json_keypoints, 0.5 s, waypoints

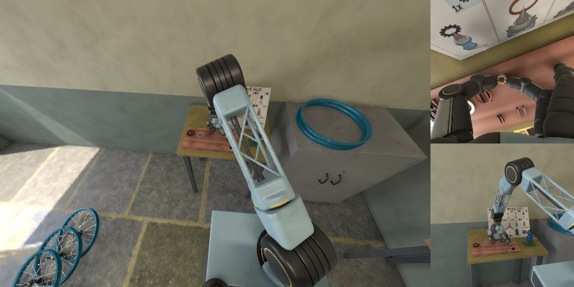R 776 260 9, 9 -4 -100, -42 -91 0, 15, tips 0 -21 158, 30 109 169, 0 17 160, -30 116 164. Camera 14 209 867, 61 5 -79, 8 -100 0
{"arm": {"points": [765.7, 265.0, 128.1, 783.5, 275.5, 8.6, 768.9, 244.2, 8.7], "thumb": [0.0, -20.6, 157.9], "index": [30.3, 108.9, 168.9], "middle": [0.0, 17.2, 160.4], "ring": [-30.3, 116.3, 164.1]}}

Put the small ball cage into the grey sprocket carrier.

{"arm": {"points": [759.1, 241.9, 189.5, 774.6, 246.3, 70.2, 766.0, 228.2, 70.1], "thumb": [0.0, -17.8, 156.3], "index": [30.3, 100.9, 173.5], "middle": [0.0, 12.8, 157.9], "ring": [-30.3, 108.5, 169.4]}}
